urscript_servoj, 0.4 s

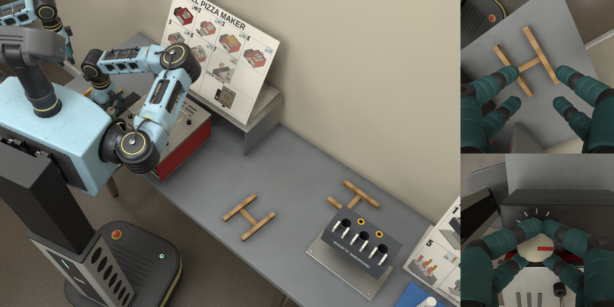R joints 101 1 -107 105 99 -72 115, 306 72 1009, -3 -2 -100, 97 -25 -3, 0, tips 22 -3 124, 19 11 129, -19 11 129, -19 -15 130. L joints 79 75 -73 121 90 -96 -91, 400 300 1081, 0 0 -100, 73 68 0, 34, tips 19 25 131, 19 -25 131, -19 -25 131, -19 25 131. Torso joints 791. Base. Camera -399 -705 2237, 49 23 -84, 43 -90 1
servoj([1.7693, 0.0199, -1.8664, 1.8408, 1.7283, -1.2489, 2.0071]) # right
rq_move(255) # right
set_thumb([0.022, -0.003, 0.124]) # right
set_index([0.019, 0.011, 0.129]) # right
set_middle([-0.019, 0.011, 0.129]) # right
set_ring([-0.019, -0.015, 0.130]) # right
servoj([1.3764, 1.3129, -1.2811, 2.1169, 1.5767, -1.6841, -1.5916]) # left
rq_move(176) # left
set_thumb([0.019, 0.025, 0.131]) # left
set_index([0.019, -0.025, 0.131]) # left
set_middle([-0.019, -0.025, 0.131]) # left
set_ring([-0.019, 0.025, 0.131]) # left
set_torso([0.791])
set_base([0.000, 0.000, 0.0000])

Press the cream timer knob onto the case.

servoj([1.7538, 0.0196, -1.8922, 1.8504, 1.6912, -1.2241, 2.0189]) # right
set_thumb([0.018, 0.014, 0.112]) # right
set_index([0.019, -0.030, 0.094]) # right
set_middle([-0.019, -0.028, 0.094]) # right
set_ring([-0.019, 0.030, 0.091]) # right
servoj([1.3767, 1.3126, -1.2809, 2.1179, 1.5767, -1.6845, -1.5905]) # left
rq_move(175) # left
set_thumb([0.019, 0.026, 0.132]) # left
set_index([0.019, -0.026, 0.132]) # left
set_ring([-0.019, 0.026, 0.131]) # left
set_base([0.000, 0.000, 0.0003])
